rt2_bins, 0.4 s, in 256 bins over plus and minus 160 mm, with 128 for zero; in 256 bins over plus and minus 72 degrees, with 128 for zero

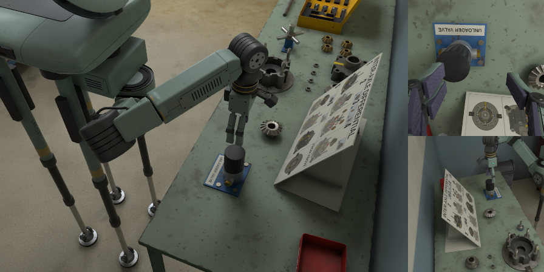R 579 -29 170, 0 0 -100, -2 100 0, 80. Camera 747 -686 865, -26 63 -73, 92 39 0

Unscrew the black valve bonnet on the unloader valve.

0 130 108 121 128 128 53 85
